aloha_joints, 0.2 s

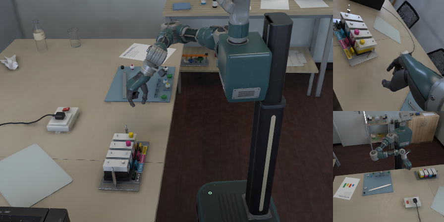R joints 74 51 -77 132 51 -78 60, 454 -58 885, 1 -1 -100, 93 37 0, 17, tips 15 24 125, 15 69 125, 6 43 74, -9 41 65, -21 39 59. Torso joints 604. Base. Camera 335 1285 1768, 0 -82 -57, -100 3 -5
[1.297, 0.885, -1.352, 2.306, 0.883, -1.357, 1.039, 0.18, 0.015, 0.024, 0.125, 0.015, 0.069, 0.125, 0.006, 0.043, 0.074, -0.009, 0.041, 0.065, -0.021, 0.039, 0.059, 0.604, 0.000, 0.000, 0.000]

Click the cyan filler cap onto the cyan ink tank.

[1.281, 1.120, -1.331, 2.360, 0.962, -1.231, 0.909, 0.18, 0.015, 0.024, 0.125, 0.015, 0.069, 0.125, 0.006, 0.043, 0.074, -0.010, 0.041, 0.065, -0.021, 0.039, 0.059, 0.602, 0.000, 0.000, 0.000]
